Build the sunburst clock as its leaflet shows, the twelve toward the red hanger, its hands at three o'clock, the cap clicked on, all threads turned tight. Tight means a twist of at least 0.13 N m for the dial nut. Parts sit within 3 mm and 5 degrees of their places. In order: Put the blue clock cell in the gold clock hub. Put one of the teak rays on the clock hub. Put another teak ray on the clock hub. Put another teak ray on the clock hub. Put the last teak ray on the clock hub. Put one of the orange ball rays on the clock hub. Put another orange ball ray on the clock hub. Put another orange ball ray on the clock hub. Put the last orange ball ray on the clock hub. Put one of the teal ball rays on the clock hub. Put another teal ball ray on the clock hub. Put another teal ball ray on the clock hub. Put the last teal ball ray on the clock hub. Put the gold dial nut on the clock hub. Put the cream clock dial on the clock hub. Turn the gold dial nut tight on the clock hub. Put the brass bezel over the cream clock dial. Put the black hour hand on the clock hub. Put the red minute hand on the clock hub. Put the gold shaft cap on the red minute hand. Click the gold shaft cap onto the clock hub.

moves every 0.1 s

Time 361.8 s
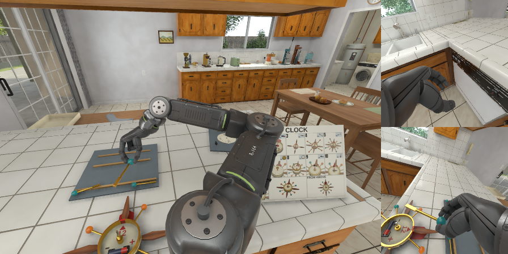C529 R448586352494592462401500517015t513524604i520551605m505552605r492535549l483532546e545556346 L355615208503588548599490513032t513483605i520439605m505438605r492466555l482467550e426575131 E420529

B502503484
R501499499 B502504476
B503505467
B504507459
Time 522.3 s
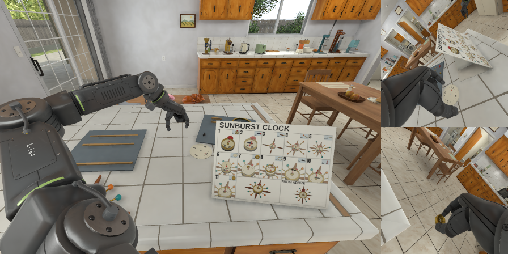C533 R658616310500600500591500542008t514526604i513555606m505538553r491536547l482535542e604569231 L485586384500600501403500474037t512495605i512426605m505463562r492466555l482467550e412548325 E548533

L528559548
L527559546
L526559542503499500500
L524559536
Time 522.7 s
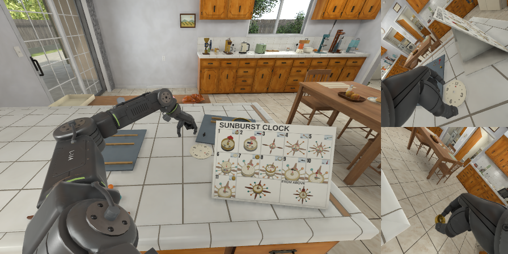C533 R658616309500600500591500542008t514526604i513555606m505538553r491536547l482535542e604569231 L493606399500600501403500474037t512495605i512426605m505463562r492466555l482467550e425566336 E548533

L521557529
L518556522502500499500
L515554516
L510548509
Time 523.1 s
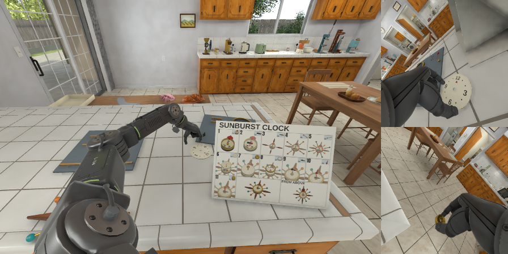C533 R658616309500600500591500542008t514526604i513555606m505538553r491536547l482535542e604569231 L499622408501600503403501474037t512495605i512426605m505463562r492466555l482467550e438578339 E548533

L506539504
L502525500
hold
hold
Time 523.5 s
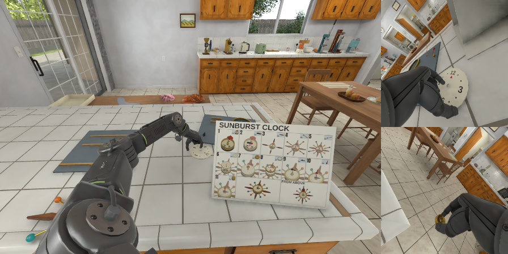C533 R658616309500600500591500542008t514526604i513555606m505538553r491536547l482535542e604569231 L501635410501600503403502474037t512495605i512426605m505463562r492466555l482467550e442583339 E548533

hold
hold
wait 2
L500502499
L500506499
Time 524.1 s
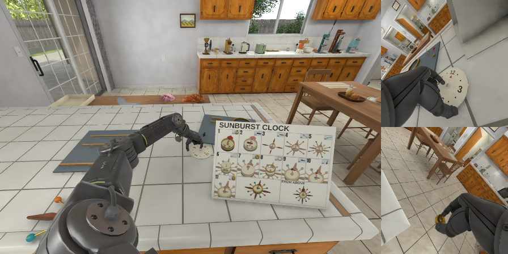C533 R658616310500600500591500542008t514526604i513555606m505538553r491536547l482535542e604569231 L501635410501600504404502474037t512495605i512426605m505463562r492466555l482467550e443583339 E548533

L500509499
L500509499500500501500
L500506499
L500503498
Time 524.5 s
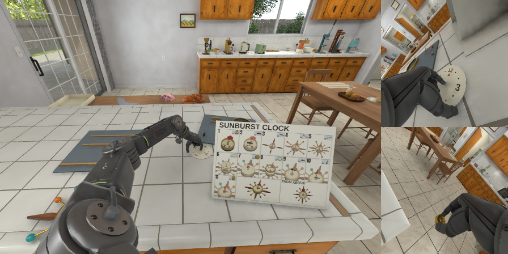C533 R658616309500600500591500542008t514526604i513555606m505538553r491536547l482535542e604569231 L501638410500600503404501474037t512495605i512426605m505463562r492466555l482467550e444584339 E548533

hold
hold
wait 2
L500500499
hold
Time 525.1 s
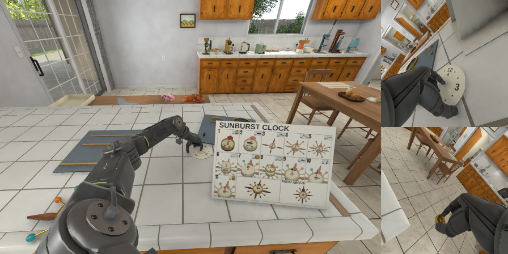C533 R658616309500600500591500542008t514526604i513555606m505538553r491536547l482535542e604569231 L501639410500600504403501474037t512495605i512426605m505463562r492466555l482467550e444585339 E548533

L500501498
L500501498
L500501498
L500501498
